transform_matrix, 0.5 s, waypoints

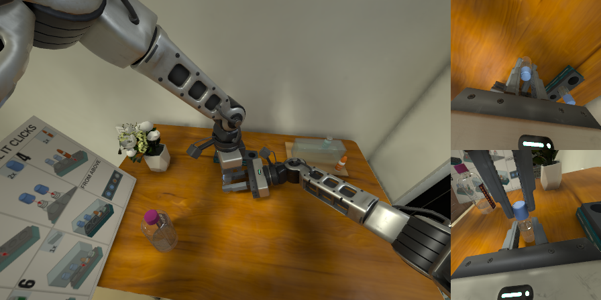R 446 21 37, -10 96 -26, 99 10 0, 26. L 446 21 84, 0 0 -100, 95 30 0, 21. Base. Camera 121 5 506, 71 4 -70, 6 -100 0
right matrix: -0.030 0.995 -0.096 0.446 0.258 0.101 0.961 0.021 0.966 0.004 -0.260 0.037; gripper: 0.026
left matrix: -0.302 0.953 0.001 0.446 0.953 0.302 -0.001 0.021 -0.001 0.001 -1.000 0.084; gripper: 0.021
base: 0.000 0.000 0.000

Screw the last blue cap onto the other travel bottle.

right matrix: -0.031 0.995 -0.095 0.446 0.258 0.100 0.961 0.021 0.966 0.006 -0.260 0.037; gripper: 0.000
left matrix: -0.300 0.954 0.001 0.446 0.954 0.300 0.000 0.021 -0.001 0.001 -1.000 0.080; gripper: 0.000
